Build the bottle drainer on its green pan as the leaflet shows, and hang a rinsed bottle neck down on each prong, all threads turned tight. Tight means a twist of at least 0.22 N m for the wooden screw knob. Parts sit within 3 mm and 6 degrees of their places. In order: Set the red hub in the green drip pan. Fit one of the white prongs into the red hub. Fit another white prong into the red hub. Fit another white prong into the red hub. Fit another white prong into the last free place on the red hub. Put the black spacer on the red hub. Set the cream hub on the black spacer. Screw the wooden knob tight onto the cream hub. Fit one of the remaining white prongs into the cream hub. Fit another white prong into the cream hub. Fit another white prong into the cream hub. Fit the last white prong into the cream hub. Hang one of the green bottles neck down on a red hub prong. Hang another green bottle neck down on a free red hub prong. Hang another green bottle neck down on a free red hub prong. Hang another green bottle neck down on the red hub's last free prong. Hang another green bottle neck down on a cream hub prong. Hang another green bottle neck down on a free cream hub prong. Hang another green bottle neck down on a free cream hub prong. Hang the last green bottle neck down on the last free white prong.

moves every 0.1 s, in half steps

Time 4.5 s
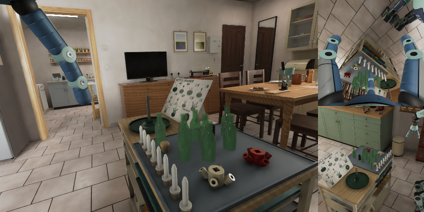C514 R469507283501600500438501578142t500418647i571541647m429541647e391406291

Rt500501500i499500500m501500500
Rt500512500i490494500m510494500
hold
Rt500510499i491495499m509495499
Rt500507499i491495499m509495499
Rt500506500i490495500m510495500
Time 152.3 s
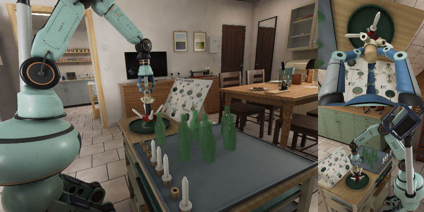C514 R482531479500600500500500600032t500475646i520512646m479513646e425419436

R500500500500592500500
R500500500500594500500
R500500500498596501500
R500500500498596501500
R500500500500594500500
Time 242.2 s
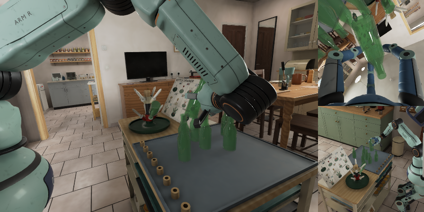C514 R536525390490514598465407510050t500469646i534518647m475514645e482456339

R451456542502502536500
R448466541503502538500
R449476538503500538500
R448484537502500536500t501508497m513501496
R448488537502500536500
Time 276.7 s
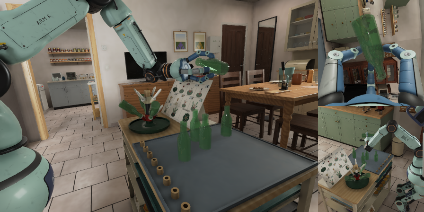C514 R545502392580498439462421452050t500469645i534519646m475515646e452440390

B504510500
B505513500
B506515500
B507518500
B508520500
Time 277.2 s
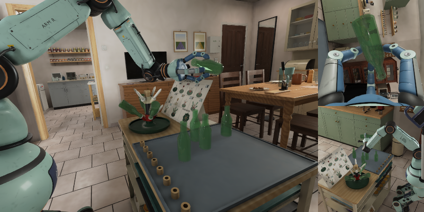C514 R543502400580498439462421452050t500469645i534519646m475515646e450440397

B509523500
B510525500
B511527500
B512529500
B513532500
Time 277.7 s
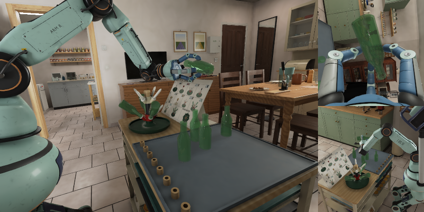C514 R538502414580498439462421452050t500469645i534519646m475515646e446440412

B514533500
B514534500
B514535500
B515537500
B515537500
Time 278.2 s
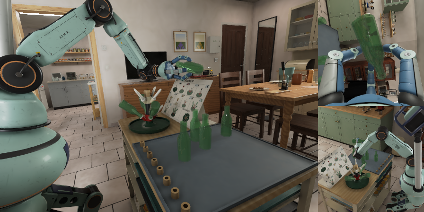C514 R532502434580498439462421452050t500469645i534519646m475515646e440440432

R500500500 B516538500
B516539500
B516539500
B516539500
Rt501507498i479490493 B516539500
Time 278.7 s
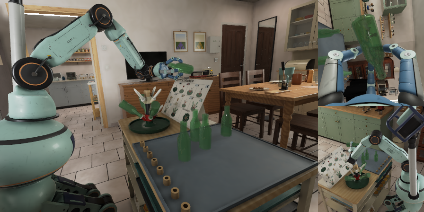C514 R526502457580498439462421452050t500469645i534519646m475515646e433439455

B516538500
B515538500
B515538500
B515537500
B514535500
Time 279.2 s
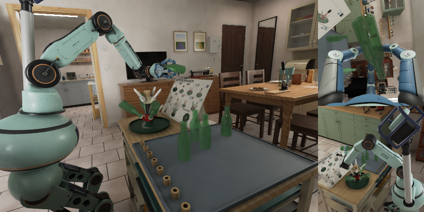C514 R519502478580498439462421452051t500469645i534520646m474515646e427439476

B514534500
B513532500
B513531500
B512529500
B511526500
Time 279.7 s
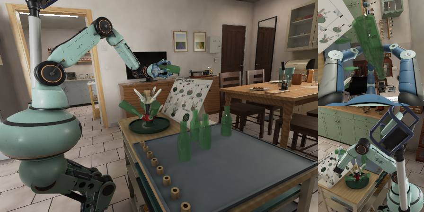C514 R514502497580498439462421452051t500469645i534520646m474515646e422439495

B510524500
B508521500
B508519500
B507517500
B506515501
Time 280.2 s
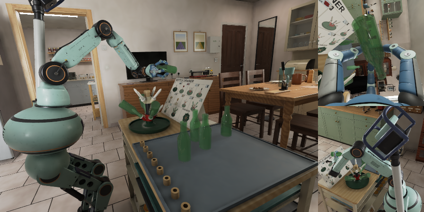C514 R511502509580498439462421452051t500469645i534520646m474515646e418439506

B505512500
B503508500
B502506500
hold
hold
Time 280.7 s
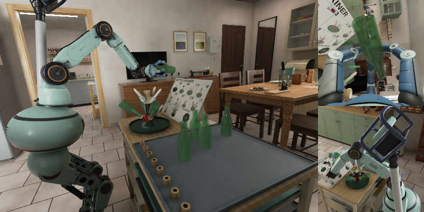C514 R509502513580498439462421452051t500469645i534520646m474515646e417439511

hold
hold
hold
hold
R508508497506502495500
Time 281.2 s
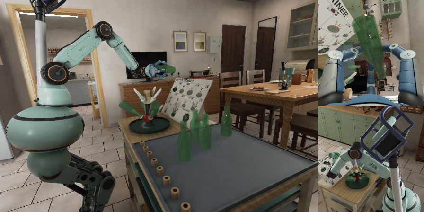C514 R509502513580498439462421452051t500469645i534520646m474515646e417439511

R517518492512504489500
R525530486515508484500
R528542481519512478500
R526548478521512474500
R525552476522510473500
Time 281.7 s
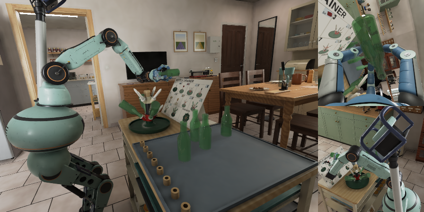C514 R516511509573495432445437445051t500469645i534520646m474515646e425451514

R520550477522510473500
R516550475520510473500
R514550475518510471500
R511550474520508470500
R508550474518508471500
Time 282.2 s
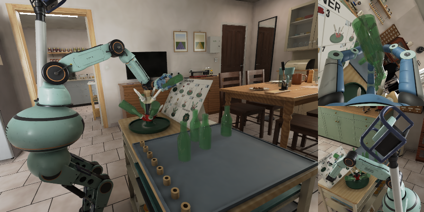C514 R520525502565491424426467441051t500469645i534520646m474515646e433466515

R506552475518508471500
R505552476518508471500
R503548478516506471500
R501538482512504476500
R498530487510502483500
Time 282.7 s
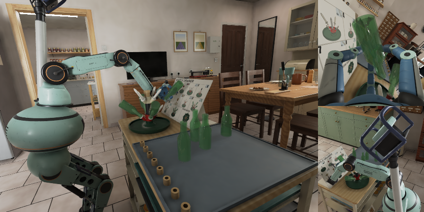C514 R521538495556487418417497444051t500470645i534520646m474515646e438482515

R490526490506502491500
R484522492
R488512497
R494504499500500500500
R500500500
